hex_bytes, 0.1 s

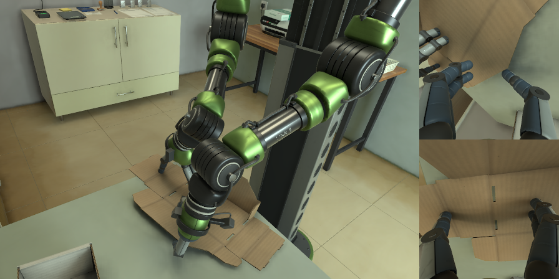R -36 578 628, 0 100 0, 74 0 -67, 126, tips 0 -78 144, 12 77 144, -12 78 145. L -19 555 445, -24 87 42, -12 41 -91, 51, tips 0 32 145, 12 -36 147, -12 -36 147. Base. Camera 592, 5 56 83, 100 -9 0

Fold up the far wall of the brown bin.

80080080080080080005A8007E97F280080B7F38008177F58297B17FC7EB7F67E896F800800800800800800800800800800800800
